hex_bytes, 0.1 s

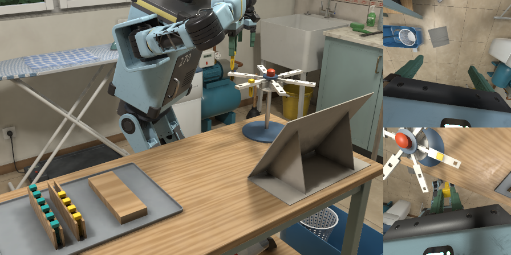R 151 416 1558, 0 100 0, -34 0 -94, 17. L 277 531 2183, 0 100 0, -41 0 91, 110. Base. Camera 770, 0 42 91, 100 0 0

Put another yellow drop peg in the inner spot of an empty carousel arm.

8556CD822800805837EB0800800800800800800000800800800
